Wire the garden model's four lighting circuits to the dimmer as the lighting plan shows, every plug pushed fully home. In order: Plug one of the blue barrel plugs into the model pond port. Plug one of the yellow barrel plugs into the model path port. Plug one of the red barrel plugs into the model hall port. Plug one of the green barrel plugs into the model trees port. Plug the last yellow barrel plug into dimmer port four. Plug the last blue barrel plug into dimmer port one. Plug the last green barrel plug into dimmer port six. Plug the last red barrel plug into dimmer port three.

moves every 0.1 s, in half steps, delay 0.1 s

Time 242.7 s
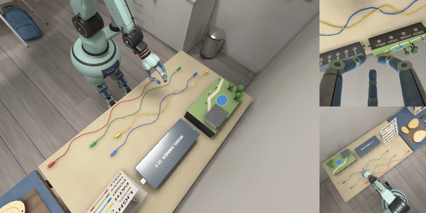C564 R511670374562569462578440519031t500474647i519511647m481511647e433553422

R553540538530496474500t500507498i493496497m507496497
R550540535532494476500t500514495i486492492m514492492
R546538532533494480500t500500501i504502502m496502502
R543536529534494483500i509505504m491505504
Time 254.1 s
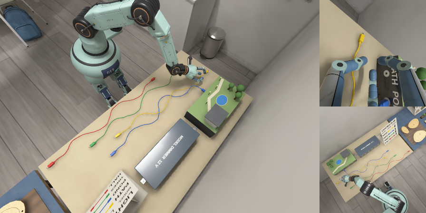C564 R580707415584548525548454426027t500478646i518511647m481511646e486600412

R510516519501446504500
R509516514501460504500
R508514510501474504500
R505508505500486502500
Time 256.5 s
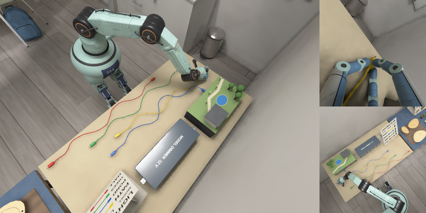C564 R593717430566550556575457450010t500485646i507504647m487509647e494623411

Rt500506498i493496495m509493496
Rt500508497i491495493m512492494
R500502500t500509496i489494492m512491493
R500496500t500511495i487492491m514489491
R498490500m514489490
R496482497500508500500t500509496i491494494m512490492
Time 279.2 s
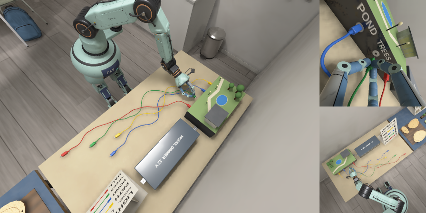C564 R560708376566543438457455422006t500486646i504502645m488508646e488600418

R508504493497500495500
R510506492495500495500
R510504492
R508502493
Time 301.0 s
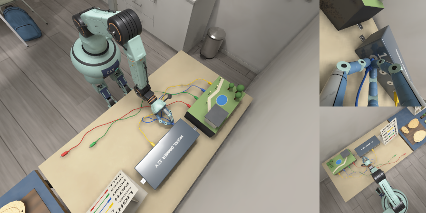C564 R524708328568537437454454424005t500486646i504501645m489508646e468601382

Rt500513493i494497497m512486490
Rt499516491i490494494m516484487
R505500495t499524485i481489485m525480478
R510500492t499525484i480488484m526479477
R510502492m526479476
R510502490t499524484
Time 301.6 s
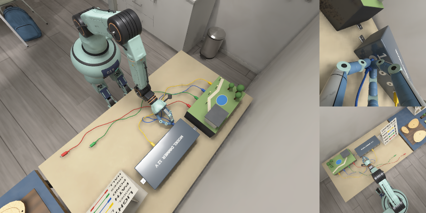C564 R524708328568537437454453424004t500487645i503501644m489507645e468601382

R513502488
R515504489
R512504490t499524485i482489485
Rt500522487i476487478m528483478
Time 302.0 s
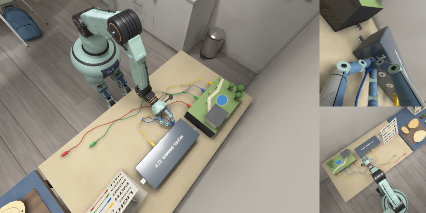C564 R525708327568537437454454424003t500487645i502501644m489507645e468601382

hold
hold
R503502496t500511495i488493491m514490491
R498500500t500499500i501500501m499499500
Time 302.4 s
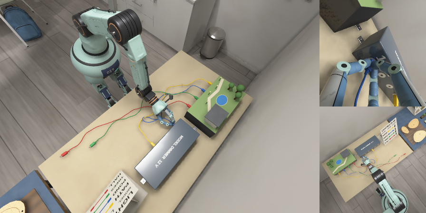C564 R526708327568537437454453424002t500487645i501501643m490509645e468601382

R498500502t500498500i503501501m497500500
R498500502t500496500i504502501m496501500
R495498505t500494500i513507501m494502500
R488492508t500492501i514508502m493502501
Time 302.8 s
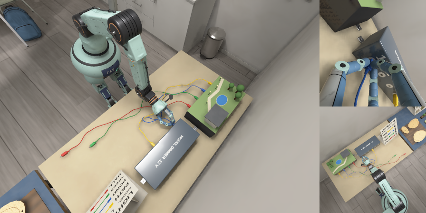C564 R525708327568537437454454424008t500484645i504502644m487510646e468601382

R474486507t500496501i511507502m496501501
R458482506500502500500t500500501
R437484499500508500500i503502501
R422490494502516500500
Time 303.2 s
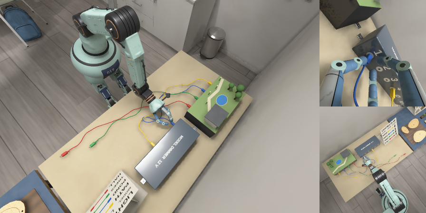C564 R520705328568537436454454424026t500478646i517510646m481511646e465597382

R406494489504532499500
R401496486504544499500
R397498483504552501500
R394502480506556501500
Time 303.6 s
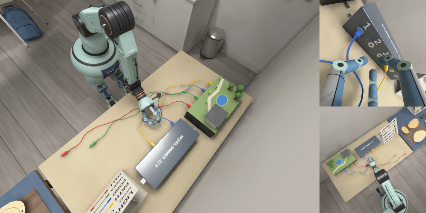C564 R500703326553538425439456434026t500479647i518510647m481511647e462593381

R396504478506556501500
R396504478506556501500
R397506476506558501500
R397508476506558501500
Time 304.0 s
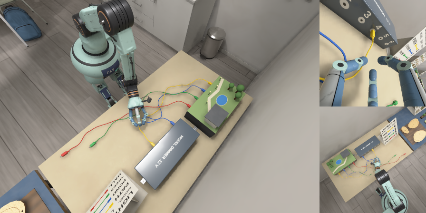C564 R476704321520542412418458461026t500479647i518510647m481511647e461591382

R397510475506556501500
R397510473506556501500
R397512473506558501500
R402512471506558501500
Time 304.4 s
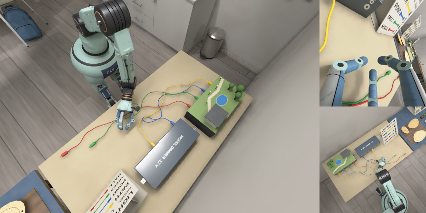C564 R453706316483546413409458495026t500479647i518510647m481511647e458591380

R414514472506554501500
R426514474506548501500
R441516480504538501500
R461516484502524500500
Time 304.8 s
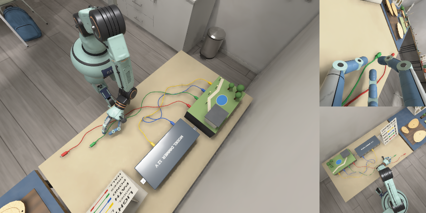C564 R432708311451549428414457529026t500479647i518510647m481511647e454594375

R480510490502512500500
hold
R500500500
hold
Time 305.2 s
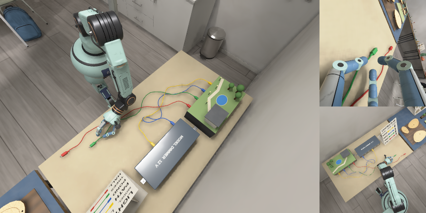C564 R427711309443550434418457538026t500479647i518510647m481511647e452596372

R498500498
R490500488500502500500
R479502475
R470506465500504500500
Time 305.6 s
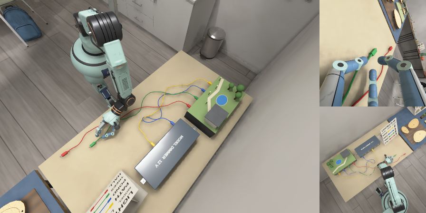C564 R425711307443550435418457538026t500479647i518510647m481511647e452596371

R465510460
R469516463500502500500
R476518470500502500500
R484520480
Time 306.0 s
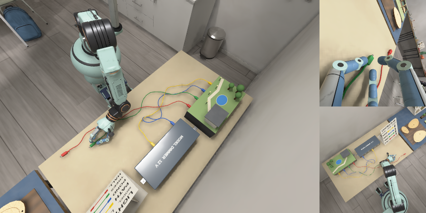C564 R418713299441550436419457540026t500479647i518510647m481511647e447600367

R490518490t500505500i496498500m504497500
R495512495
R498508500t500505500i495498500m504497500
R500506500t500505500i495498500m505497500
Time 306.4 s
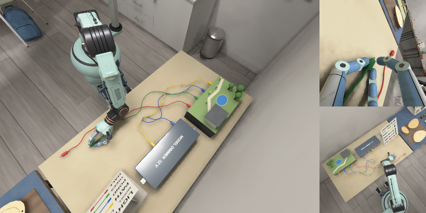C564 R416717297441550437420457540019t500483647i515509647m484509647e446603364

R500506500t500505500i496497500
Rt500499500i496497500m500499500
Ri495497500m499499499
R498504500i495497500
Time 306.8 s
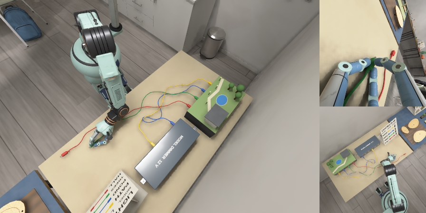C564 R416717297441550436419457541012t500486647i511506647m487509647e446604364

Ri495497499
Rt500499500i498499499m500498500
Rt500503499i496498497m504496498
Rt500506498i492496495m508493496
Rt500508496i491495494m510492494
R500502500t500509496i490494494m512491493
R504492501t500511494i488493491m514489491
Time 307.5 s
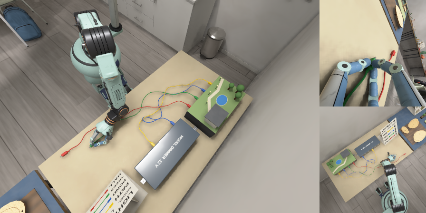C564 R416717297441550436420457541007t500487646i505503645m488509646e446604364

R508482500
R519474498500492500500t500510495i491495494m512490492
R532470494498480500500t500508496i495497497m510492494
R547470491496462499500i495497498
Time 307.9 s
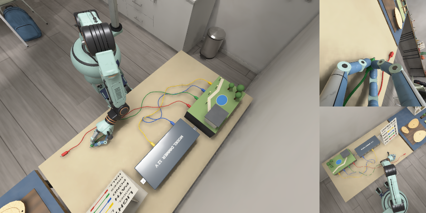C564 R418714297443550435419457538005t500487646i504502644m488509646e446601365

R559474490496448499500m510491494
R570480488496440499500i494497497m511491493
R579486484496436499500t500510495i492496495m512490492
R582488480496434499500t500511494i491495494m514489491
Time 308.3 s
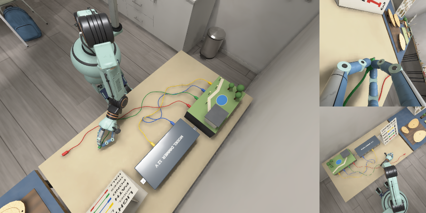C564 R431708294469548418410457510006t500487646i504502645m488509646e445595368

R580492480496434499500t500512494m514488490
R582496478496434499500
R581498476496434499500
R577500473496432499500
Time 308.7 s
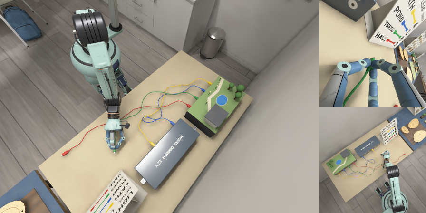C564 R450706289510546412415457468005t500487646i504502644m488508646e441594367

R569502471496432499500
R557502473496436499500
R546504475496440499500
R534504476498454500500
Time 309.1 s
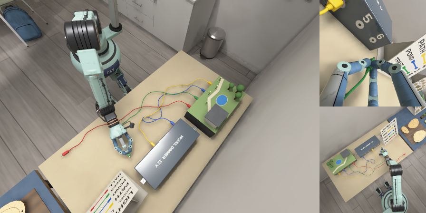C564 R467706284549543425439455435005t500487646i504502644m488508646e433598361

R522504482500470500500
R512502490500484498500i492495495m514487490
Rt499511495i495497497m511488492
R500500498t499509496i498498499m509490494
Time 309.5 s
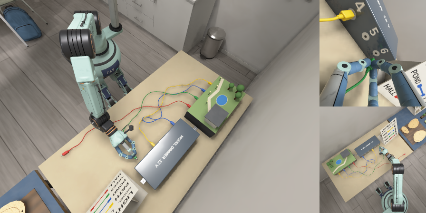C564 R473707280566542438456455422005t500487646i504502644m488508646e429603358

hold
R500502498
R506504493500498500500t499510495i497499499
R511506488
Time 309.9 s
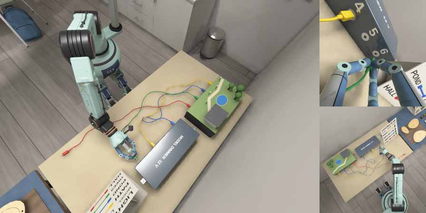C564 R473707280567542439456455422006t500486646i504502645m488508646e429604358

R513506488
R510504490
R508500491
R508500493
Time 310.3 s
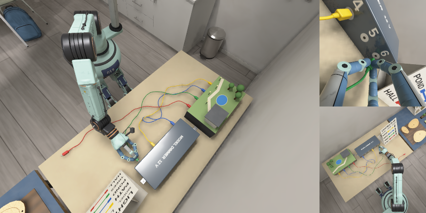C564 R475708278567542439457455422006t500486646i504502645m488508646e430606357

R508500493t499510495m510489493
R508500493
Rt499511494i497498498m511489492
Rt499512493i496497497m512488491
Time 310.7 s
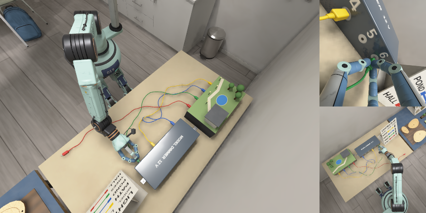C564 R477708276567542439457455422006t500486646i504502645m488508646e430606357

Rt499513493i494496497m514487490
Rt499514493i494496497
R505500497t499516491i490494494m517485487
R508502493t499524485i481489485m526480478
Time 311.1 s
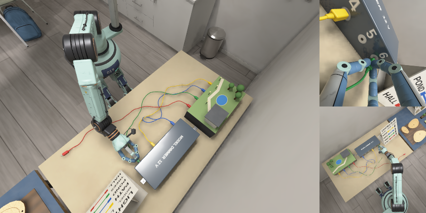C564 R477708276567542439457455422005t500486646i504502645m488508646e430606357

R508502491t499525484i480488484m527480476
R510504490t499525484
R512506490t499525484
R513506488t499524484i481489485m527480476
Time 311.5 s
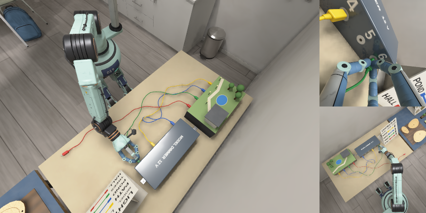C564 R477708276567542439457455422004t500487645i503501644m489507645e431607357

R513506486
R510506490
Rt500522487i475486478m528483479
hold
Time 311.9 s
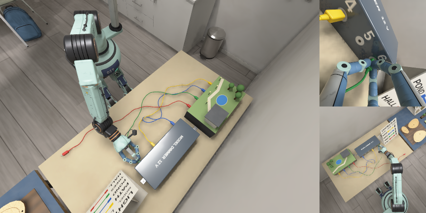C564 R478708275567542439457455422004t500487645i503501644m489507645e431607357

hold
R503506496t500512494i487493491m514490491
R498502500t500499500i501500500m499499500
R498502500t500498500i502501500m497500500
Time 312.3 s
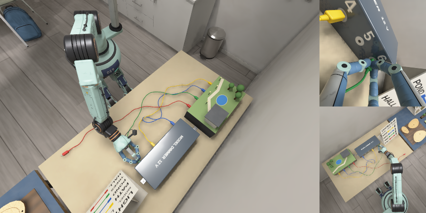C564 R478708275567542439457455422004t500487645i503501644m490509645e431607357

R498502500t500496500i504502501m496501500
R495498505t500494500i513508501m493502500
R488494508t500492501i515509502m493502501
R479486512t500496501i511507502m496501501
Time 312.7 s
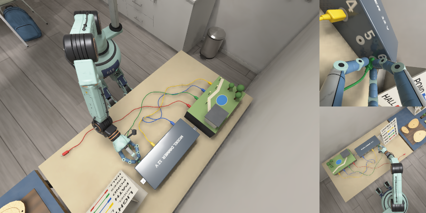C564 R477707276567542439457455422017t500480645i510505644m484510645e431607357

R468482516500502500500t500500501m499500501
R451484518500508500500
R438488522502518500500t500501500
R428492524502534500500
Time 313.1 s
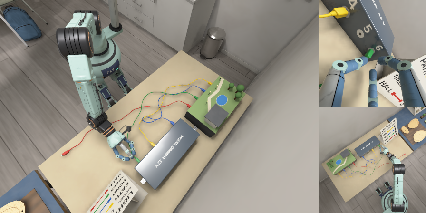C564 R469704279564542436453455424026t500479647i518510646m482511647e427602358

R419494524502548500500
R413498525504556501500
R411502524504560501500
R409504524504560501500
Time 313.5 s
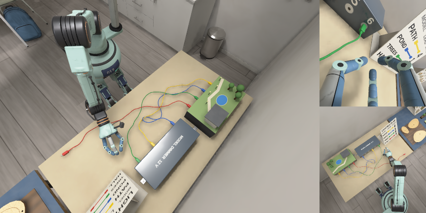C564 R450703284538544419430457444026t500479646i518510646m482511647e427594362

R411506524504560501500
R412506522504562501500
R410508520504562503500
R410508518504562503500
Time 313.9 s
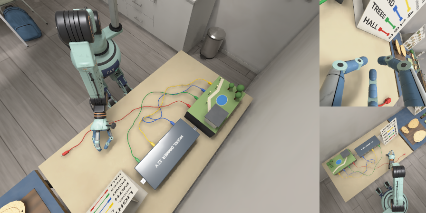C564 R429704289500546411412458478026t500479646i518510646m482511647e430591365

R410510518502564500500
R413512515502562500500
R418514512504562501500
R427514509504560501500
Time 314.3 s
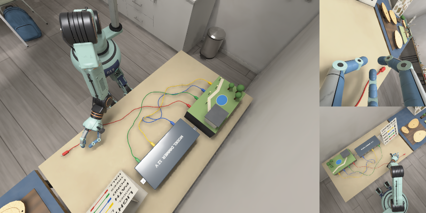C564 R409706293462548421411458517026t500479646i518510646m482511647e433592365

R440516506504556501500
R453516502504542501500
R467516499502526500500
R480510498500514500500
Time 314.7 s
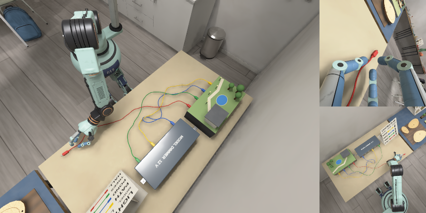C564 R396710295438550440422457545026t500479646i518510646m482511647e433596363

R494504499
hold
hold
R488500487
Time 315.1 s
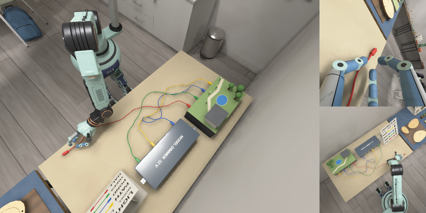C564 R394711295435550442424457548026t500479646i518510646m482511647e433598361

R476502477
R467508471
R464510468500502500500
R467514471
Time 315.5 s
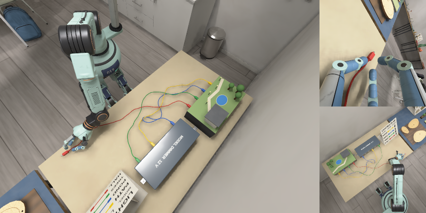C564 R389712290435550443424457548026t500479646i518510646m482511647e429600360

R474518476
R483520484
R489516492t500505500i497498500m504497500
R495512497
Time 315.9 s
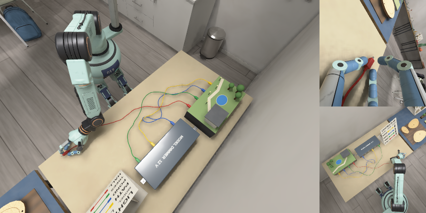C564 R384715285434550443424457549026t500479646i518510646m482511647e426605356

R498508498t500505500i496498500m505497500
R500506500t500505500i496498500m505497500
R500506500t500505500m501500500
Rt500499500i496498501
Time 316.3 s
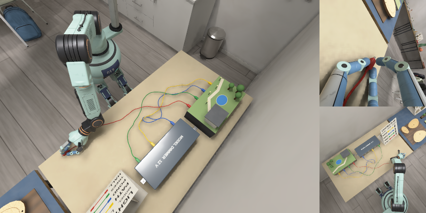C564 R383717285435550443424457549015t500485647i514508646m487508647e425606356

R500504500i496498500
Ri496498500
Ri495497499
Ri496497500
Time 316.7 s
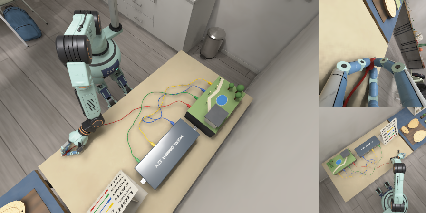C564 R383717285435550443424457549012t500485646i510506647m487510647e425607355

Ri496498500
Ri496498500
Rt500503499i497498498m504496498
R502500500t500506497i493496494m509493495
R505488503t500511495i488493491m514490492
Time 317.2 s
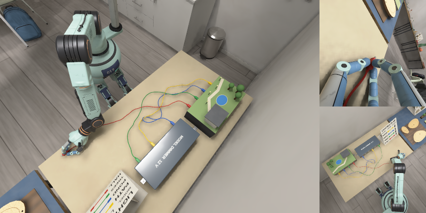C564 R383717285435550443424457549009t500485646i506503647m487509647e425607355

R511474506
R525464519500494500500t500508496i494497496m510492494
R543462531500486500500
R562466546500476500500
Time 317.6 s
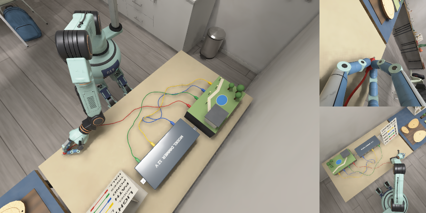C564 R386713287436550442423457548005t500486646i504502644m489509646e427602358

R576474555498466502500t500509496i493496496m511491493
R586482559498460502500
R590488559498458500500t500510495i492495495m512490492
R594492558498458500500t500511494i491495494m514489491
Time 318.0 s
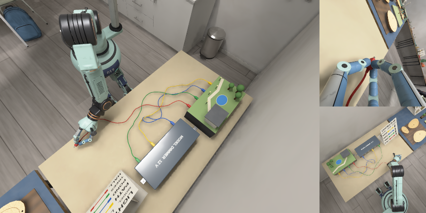C564 R402707298451549428415457529005t500486646i504502644m489508646e433592365

R595496554498458500500t500512494i490494494
R596498551498458500500
R598500549498456500500
R599500543496456499500
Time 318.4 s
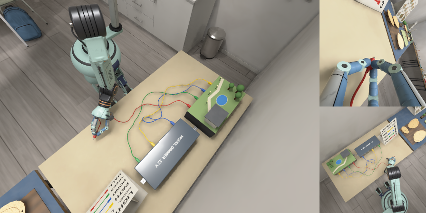C564 R424705309475548416410457502005t500486646i503502645m489508646e441589370

R602502540496456499500
R604502532498456500500i491495494m514488490
R605502526498456500500
R605502518498456500500
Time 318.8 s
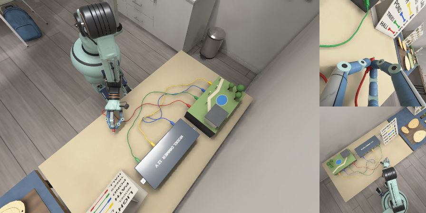C564 R446705318504546411414457474005t500486646i503502645m489508646e448590374

R608502510498456500500
R610502502498456500500
R609504494498456500500
R606504483496456499500
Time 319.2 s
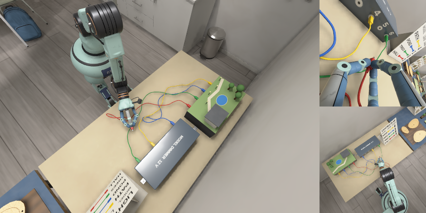C564 R470705320531545416426456449005t500486646i503501645m489508646e453591376

R599504476496456499500
R586506469498456500500
R570506466498460500500t500513493i492495495m513487490
R554506466498470500500
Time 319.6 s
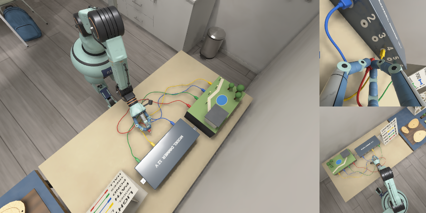C564 R492707317556543429445455429005t500486646i503501645m489508646e453594374

R535506470500482500500
R518502481500490500500
Rt499511494i495497497m511488492
Rt500509496i498498499m509490494
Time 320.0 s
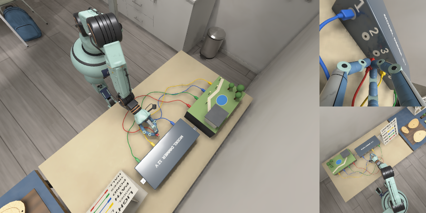C564 R501708311566543438457455422005t500486646i503501645m489508646e451597371

hold
R500500498t499510495
R505504495496500497500m509489493
R510506492495502493500
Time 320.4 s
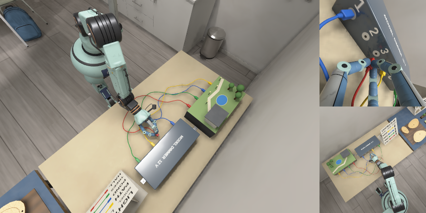C564 R501708311566543439457455422006t500486646i504501645m488508646e451597371

R510504490495502495500
R508500491496500497500
R508502493
R508502493
